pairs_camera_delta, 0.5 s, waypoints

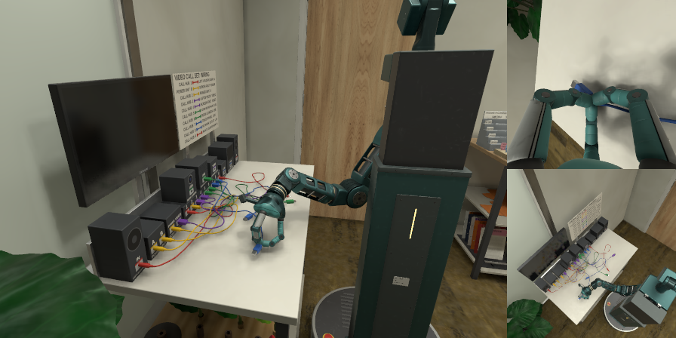R 18 229 850, -29 93 -20, 42 32 85, 1, tips 0 -7 134, 8 5 137, -10 6 136. Base. Camera 535, -1 -94 -35

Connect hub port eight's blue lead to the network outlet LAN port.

position x=+9 y=-68 z=+48 rotation rx=+0.4 ry=+7.6 rz=+2.5 grip=-1 thumb thumb_x=+0 thumb_y=+8 thumb_z=-5 index index_x=-16 index_y=-9 index_z=-14 middle middle_x=+16 middle_y=-9 middle_z=-13 | base forward=+0 left=+0 turn_left=+0.0
